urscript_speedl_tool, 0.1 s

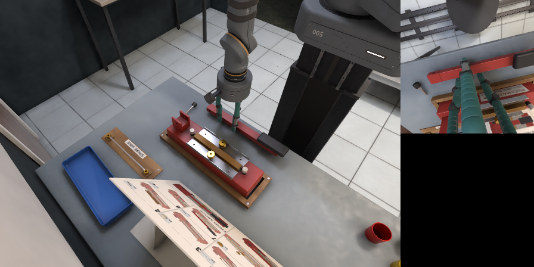R 85 631 522, 0 100 0, 98 0 -22, 55. Base. Camera 665, -2 80 59, 100 3 0

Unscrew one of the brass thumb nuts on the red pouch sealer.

speedl(in_tool([-0.063, 0.002, -0.114, -0.08, 0.03, 0.27]), a=5)
rq_move(145)
set_base([0.000, 0.000, 0.00])
